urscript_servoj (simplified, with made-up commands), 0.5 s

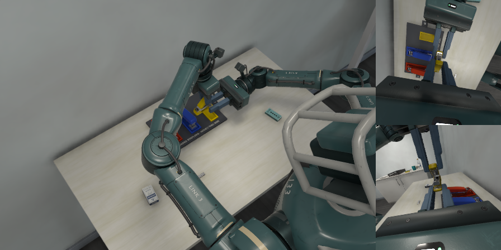R joints 70 40 -87 76 -2 54 -108, 531 -47 127, 1 100 0, 100 -1 1, 18. L joints 102 7 -91 63 -75 88 -33, 532 -27 182, 0 -15 -99, -100 0 0, 18. Torso joints 255. Base. Camera -68 467 1124, 47 -34 -81, -59 -81 -1
right: servoj([1.2163, 0.6991, -1.5271, 1.3202, -0.0400, 0.9380, -1.8829])
right: rq_move(212)
left: servoj([1.7760, 0.1164, -1.5822, 1.1076, -1.3104, 1.5408, -0.5732])
left: rq_move(214)
set_torso([0.255])
set_base([0.000, 0.000, 0.0000])

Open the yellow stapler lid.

right: servoj([1.2175, 0.6995, -1.5278, 1.3193, -0.0400, 0.9402, -1.8814])
right: rq_move(223)
left: servoj([1.7419, 0.2748, -1.5153, 1.2412, -1.2763, 1.4615, -0.5965])
left: rq_move(216)
